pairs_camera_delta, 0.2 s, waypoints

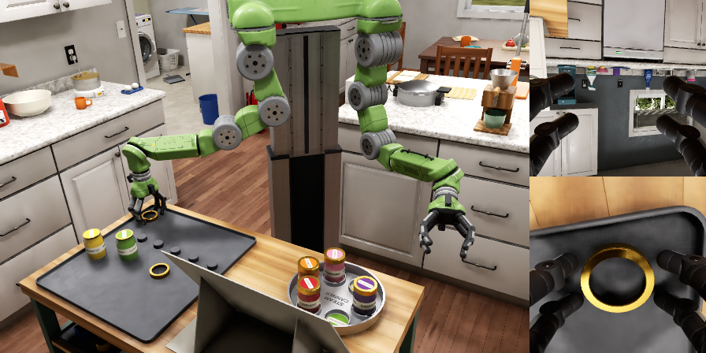R -410 137 1653, 5 88 46, 64 -39 66, 60, tips 18 -38 146, 18 38 146, -18 39 146, -18 -38 146. L 458 178 1170, -25 73 -64, 96 9 -27, 68, tips 18 42 146, 18 -42 147, -18 -41 146, -18 42 146. Base. Camera 883, -5 -89 -46

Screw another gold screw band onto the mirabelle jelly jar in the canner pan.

R: position x=+0 y=+0 z=+0 grip=-12 thumb thumb_x=+0 thumb_y=+8 thumb_z=+0 index index_x=+0 index_y=-8 index_z=+0 middle middle_x=+0 middle_y=-8 middle_z=+0 ring ring_x=+0 ring_y=+8 ring_z=+0 | L: position x=+0 y=+0 z=+0 grip=+1 thumb thumb_x=+0 thumb_y=+0 thumb_z=+0 index index_x=+0 index_y=+1 index_z=-1 middle middle_x=+0 middle_y=-1 middle_z=+0 ring ring_x=+0 ring_y=+0 ring_z=+0 | base forward=+0 left=+0 turn_left=+0.0
